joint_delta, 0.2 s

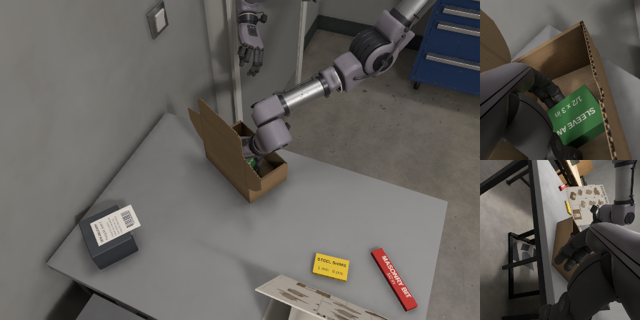R joints 7 -2 94 49 -83 -106, 481 -106 117, 44 23 -87, -18 97 17, 58, tips 15 11 124, 24 83 125, 5 83 125, -11 40 66, -27 38 60. L joints 33 3 42 37 -56 -67, 590 213 25, 0 0 -100, -65 76 0, 65, tips 15 -6 125, 24 -86 126, 5 -87 126, -11 -40 66, -27 -38 59. Torso joints 690. Base. Camera 785 963 1012, -14 -61 -78, -96 29 -5

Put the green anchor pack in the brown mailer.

R500500500500500500501t500500500i500500500m500500500r500500500l500500500 L462500624470431560500t500501500i500500500m500500500r500499499l500500500 B500500500
